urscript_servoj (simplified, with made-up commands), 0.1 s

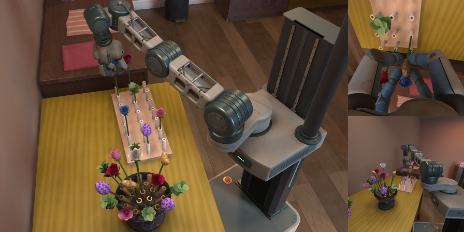R joints -15 90 67 11 -67 105 54, 363 -448 1012, -20 -17 -97, 47 -88 6, 27, tips 0 -21 157, 20 0 157, 0 24 157, -23 0 157. Torso joints 594. Base. Camera 771 571 1847, -39 -58 -71, -83 56 0
servoj([-0.2650, 1.5688, 1.1618, 0.1907, -1.1776, 1.8280, 0.9387])
rq_move(213)
set_thumb([0.000, -0.021, 0.157])
set_index([0.020, 0.000, 0.157])
set_middle([0.000, 0.024, 0.157])
set_ring([-0.023, 0.000, 0.157])
set_torso([0.594])
set_base([0.000, 0.000, 0.0000])

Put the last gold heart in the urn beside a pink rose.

servoj([-0.2566, 1.5598, 1.1348, 0.2139, -1.1646, 1.8295, 0.9258])
rq_move(242)
set_thumb([0.000, -0.016, 0.157])
set_index([0.018, 0.000, 0.157])
set_middle([0.000, 0.020, 0.158])
set_ring([-0.018, 0.000, 0.157])
